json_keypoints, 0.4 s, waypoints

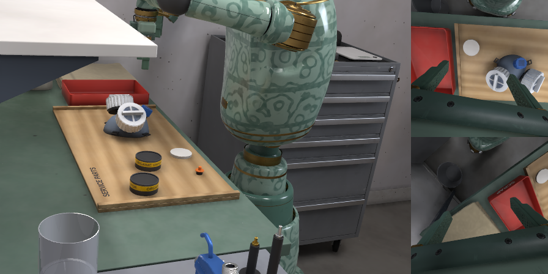R 318 -363 216, 3 12 -99, 20 97 13, 110. L 409 -57 188, 0 0 -100, 0 100 0, 110. Base. Camera 631 1540 570, -25 -90 -35, -97 23 11
{"right": {"points": [315.1, -377.4, 335.2, 305.5, -425.8, 207.9, 331.3, -299.5, 224.3]}, "left": {"points": [408.7, -57.4, 307.8, 408.5, 7.6, 187.8, 408.6, -122.4, 187.8]}, "base": [0.0, 0.0, 0.000]}

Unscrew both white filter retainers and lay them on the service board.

{"right": {"points": [351.8, -384.5, 304.4, 323.4, -382.9, 170.9, 398.8, -288.7, 219.2]}, "left": {"points": [408.6, -57.4, 307.5, 408.5, 7.6, 187.5, 408.6, -122.4, 187.5]}, "base": [0.1, -0.1, 0.000]}
